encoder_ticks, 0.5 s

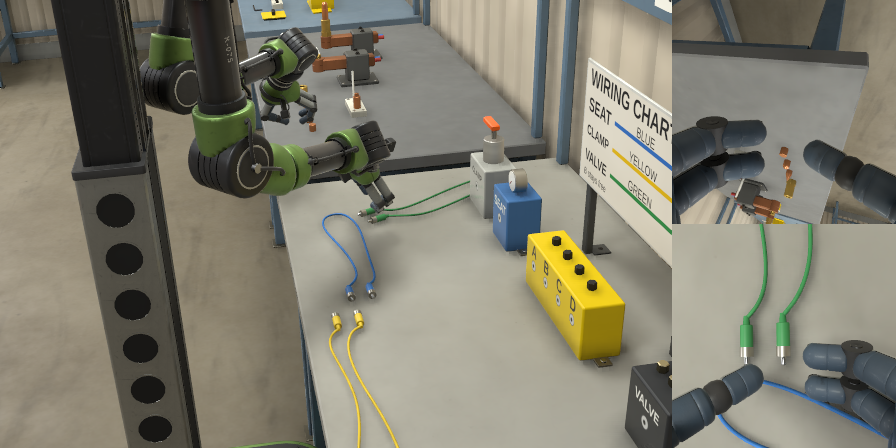R joints -42 -6 87 57 -53 75, 362 152 66, 29 38 -88, 43 -87 -24, 25, tips 0 -22 130, 12 20 131, -12 20 131. L joints 42 -26 119 -39 -91 -40, 236 484 133, 28 47 -83, -96 19 -22, 23, tips 0 21 129, 12 -19 130, -12 -19 130. Torso joints 827. Base. Camera 95 -1501 849, 10 89 -45, 99 -14 -5
1566,1985,3040,2694,1448,2905,25,0,-22,130,12,20,131,-12,20,131,2527,1755,3400,1609,1015,1594,23,0,21,129,12,-19,130,-12,-19,130,827,0,0,2048

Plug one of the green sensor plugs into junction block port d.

1543,2108,2920,2564,1362,3095,24,0,-22,130,12,20,131,-12,20,131,2527,1755,3400,1609,1015,1594,24,0,21,130,12,-20,130,-12,-20,130,827,0,0,2048
